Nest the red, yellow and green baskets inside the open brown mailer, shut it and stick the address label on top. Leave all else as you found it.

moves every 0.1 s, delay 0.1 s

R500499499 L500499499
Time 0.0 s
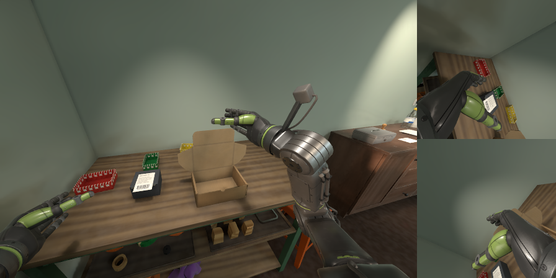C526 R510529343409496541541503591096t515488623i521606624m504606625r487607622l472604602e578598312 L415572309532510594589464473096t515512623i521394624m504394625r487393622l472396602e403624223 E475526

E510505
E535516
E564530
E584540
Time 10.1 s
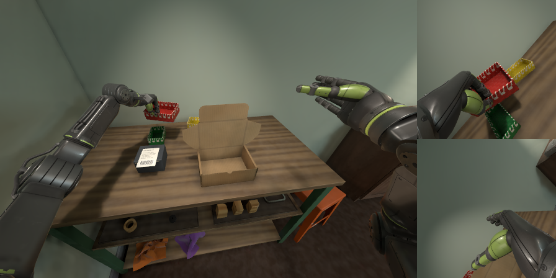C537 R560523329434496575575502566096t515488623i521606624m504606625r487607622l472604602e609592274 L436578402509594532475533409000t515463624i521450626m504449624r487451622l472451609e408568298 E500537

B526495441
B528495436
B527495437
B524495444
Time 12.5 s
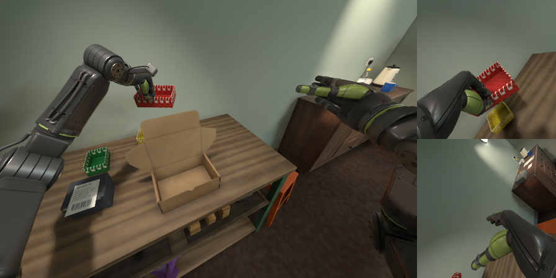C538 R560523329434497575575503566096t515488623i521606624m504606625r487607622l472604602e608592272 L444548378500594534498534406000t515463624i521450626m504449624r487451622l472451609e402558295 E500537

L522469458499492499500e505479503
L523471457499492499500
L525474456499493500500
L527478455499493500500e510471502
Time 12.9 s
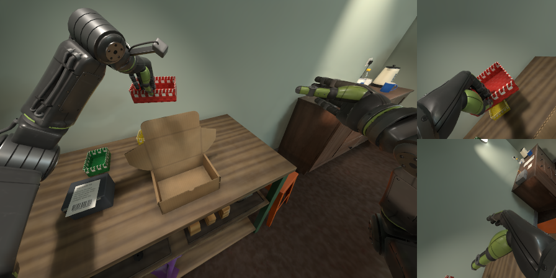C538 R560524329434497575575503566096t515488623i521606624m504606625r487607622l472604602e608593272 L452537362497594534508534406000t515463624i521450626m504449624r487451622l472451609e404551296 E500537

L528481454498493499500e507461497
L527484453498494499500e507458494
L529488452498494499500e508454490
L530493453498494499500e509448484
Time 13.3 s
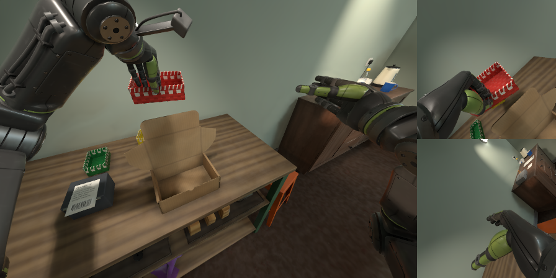C538 R560523329434496575575503566096t515488623i521606624m504606625r487607622l472604602e608592272 L466529339494595532519533407000t515463624i521450626m504449624r487451622l472451609e408531294 E500537

L530500454497494498500e510450481
L528509455497494498500e514458483
L526520458497495498500e517469488
L524528464496496497500e517475490
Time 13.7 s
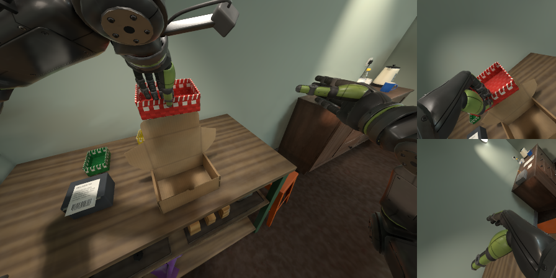C538 R560523329434496575575503566096t515488623i521606624m504606625r487607622l472604602e608592273 L478533320493596529528530409000t515463624i521450626m504449624r487451622l472451609e414512287 E500537

L519538473496496497500e514480491
L513546482496497498500e512484492
L506551492496498498500e509488494
L501552499497498498500e508492497
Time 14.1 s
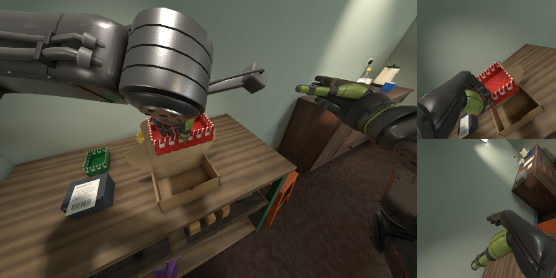C538 R560523329434496575575503566096t515488623i521606624m504606625r487607622l472604602e608592273 L484550312495597524533524409000t515463624i521450626m504449624r487451622l472451609e418506284 E500537

L497553505497498498500e506504506
L495552509497498498500t500486496e503518516
L492552512497499498500e501525520
L491547513498499499500
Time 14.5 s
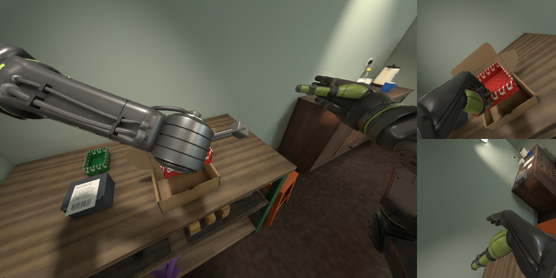C538 R560523329434496575575503566096t515488623i521606624m504606625r487607622l472604602e608592273 L483574315497598519536519409000t515463624i521450626m504449624r487451622l472451609e421507287 E500537

L494528508
L498509501
hold
hold
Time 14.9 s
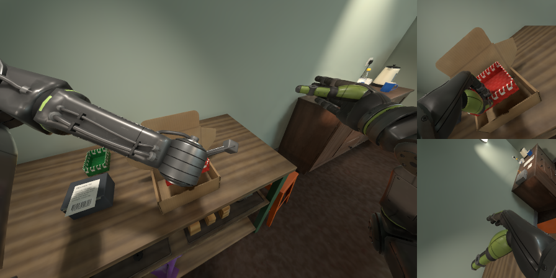C538 R560524329434497575575503566096t515488623i521606624m504606625r487607622l472604602e608592272 L482585318497598518537517409000t515463625i521450626m504449624r487450622l472451609e421515292 E500537

hold
hold
L498498500
L498498500
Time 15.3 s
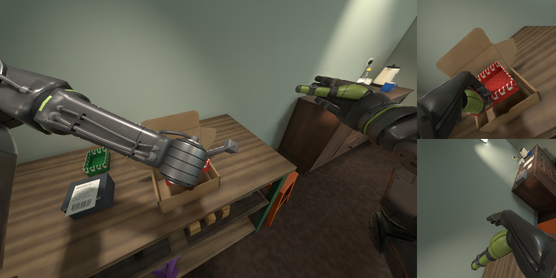C538 R560524329434497575575503566096t515488623i521606624m504606625r487607622l472604602e608592272 L482585318497598518537518409000t515463625i521450626m504449624r487450622l472451609e421515292 E500537

hold
hold
L495513506498500499500
L492527512497500498500t501486495i498511495r501503499
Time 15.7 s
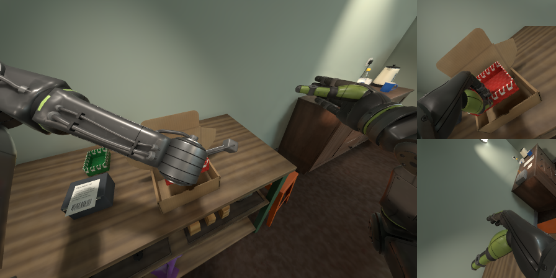C538 R560523329434496575575503566096t515488623i521606624m504606625r487607622l472604602e608592272 L481585319497598518537517409000t515463625i521450626m504449624r487450622l472451609e421515292 E500537

L491533512497500498500
L493531509
L496529504e503515508
L498527501
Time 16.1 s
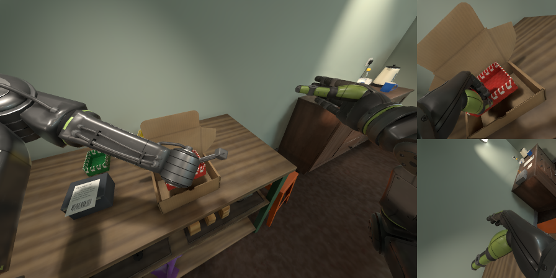C538 R560524329434497575575503566096t515488623i521606624m504606625r487607622l472604602e608592272 L479600323499599514537513408000t514463624i520449626m504448624r488451622l472451609e418524295 E500537

L499524499501500500500
L499522499502500501500
L499520499
L499517499
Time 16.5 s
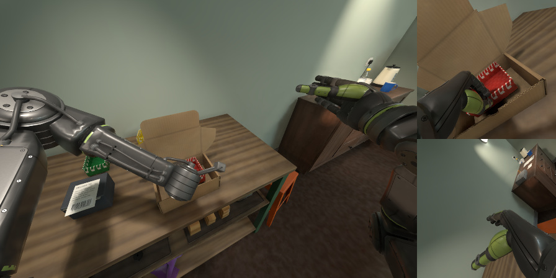C538 R560523329434496575575503566096t515488623i521606624m504606625r487607622l472604602e608592272 L478610324499599515537515408000t514463624i519449626m504448624r488451622l472451609e421530299 E500537

L499509499501500500500
L499502499
hold
hold
hold
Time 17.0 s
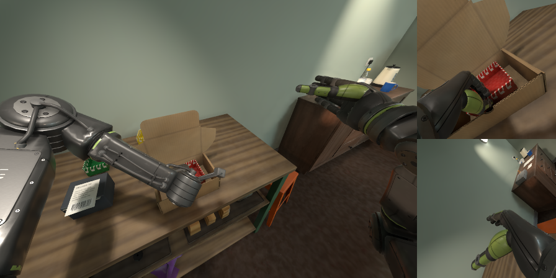C538 R560523329434496575575503566096t515488623i521606624m504606625r487607622l472604602e608592272 L478614324498599516537515408000t514463624i519449626m504448624r488451622l472451609e422534301 E500537

hold
Lt500493498i500506498r500501500
L499499500t500501500i500501500r500501500
L499498501t500502500i500498500m500498500r500498500l500498500
L498496501t500504500i500495500m500495500r500496500l500495500e501494498
L498491501t500509500i499487500m500488501r499486500l499489500e499491497
L499484501t501519499i500475499m500483501r500477500l499479501
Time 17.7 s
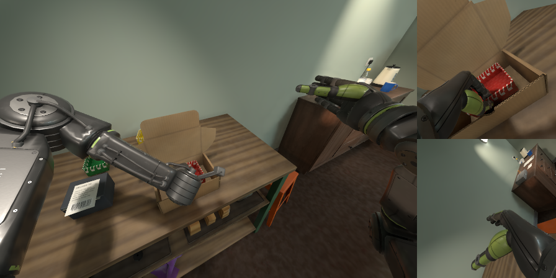C538 R560523329434496575575503566096t515488623i521606624m504606625r487607622l472604602e608592272 L478613324498599516537515408004t514466625i519448626m504445624r487448622l472448609e422533300 E500537

L499471501t501514499i501480499m500485501r500480500l500483501
L498459500t501507500i502488499m500490501r501489499l500489500
L494451498t500499500i501498500l501493499e485471481
L490448496501501501500i501501500l501495499e482470477
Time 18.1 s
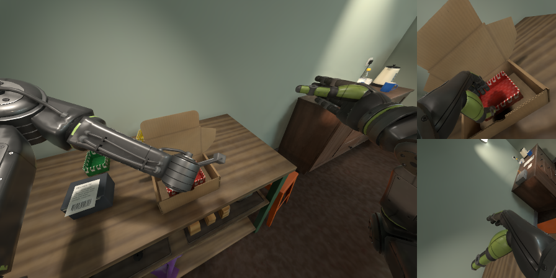C538 R560523329434496575575503566096t515488623i521606624m504606625r487607622l472604602e608592272 L478599325498599516537515408038t515481624i520426626m504429625r488427622l472430610e419526297 E500537

L488447496502502501500e479474475
L487447498502502501500e478478474
L486447501501502501500e479481474
L486448503501502501500e480485475
